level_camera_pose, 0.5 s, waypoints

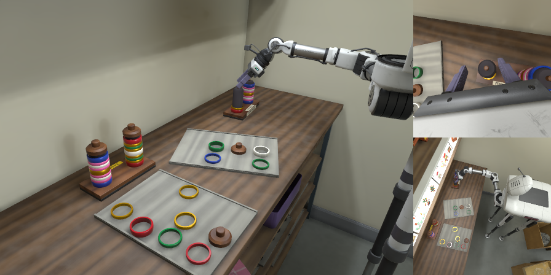R 162 424 1331, -63 77 8, 13 0 99, 69. Base. Camera 588, 1 47 88, 100 -3 0
R540606583437577508513500599069 B500500500

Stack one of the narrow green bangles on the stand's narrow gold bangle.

R544611541439577479468501595069
